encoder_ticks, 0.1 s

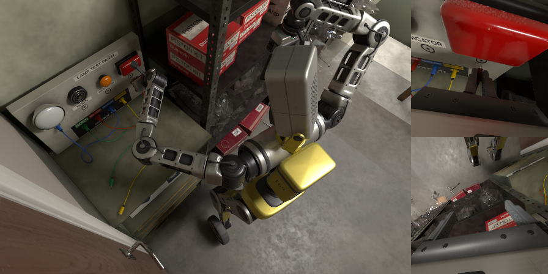R joints 156 37 -108 100 144 -103 62, 301 -144 419, 2 2 -100, 0 100 2, 110. L joints 81 45 -77 85 -139 67 60, 661 292 174, 74 19 -64, 25 -97 0, 12. Torso joints 418. Base. Camera -114 488 1094, 36 -30 -89, -54 -84 7
3821,2469,818,3187,3688,873,2752,110,2965,2560,1177,3021,464,2815,2731,12,418,0,0,2048

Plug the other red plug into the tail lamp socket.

3821,2469,818,3187,3688,873,2752,110,2969,2546,1179,2989,468,2803,2715,0,418,0,0,2048
